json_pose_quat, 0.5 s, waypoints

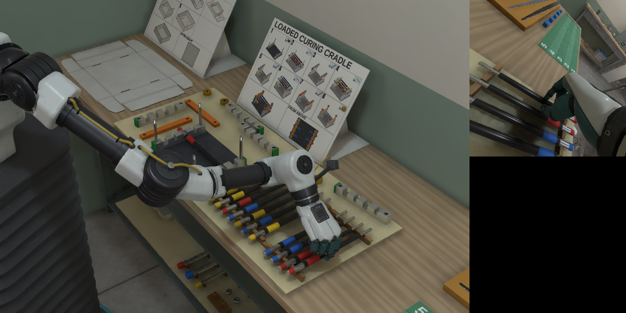R 258 -771 40, 0 0 -100, -43 -90 0, 2, tips 15 34 124, 16 59 126, 7 44 66, -10 41 58, -21 40 53. Base. Camera -809 -1145 1138, 70 40 -59, 50 -87 0
{"arm": {"position": [0.258, -0.771, 0.040], "rotation": [0.001, -0.976, 0.218, 0.002], "gripper": 0.002, "thumb": [0.015, 0.034, 0.124], "index": [0.016, 0.059, 0.126], "middle": [0.007, 0.044, 0.066], "ring": [-0.010, 0.041, 0.058], "little": [-0.021, 0.040, 0.053]}, "base": [0.000, 0.000, 0.000]}

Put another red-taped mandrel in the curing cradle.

{"arm": {"position": [0.307, -0.750, 0.126], "rotation": [-0.001, -0.992, 0.123, 0.002], "gripper": 0.000, "thumb": [0.016, 0.044, 0.121], "index": [0.018, 0.046, 0.121], "middle": [0.007, 0.045, 0.062], "ring": [-0.011, 0.043, 0.056], "little": [-0.022, 0.042, 0.051]}}
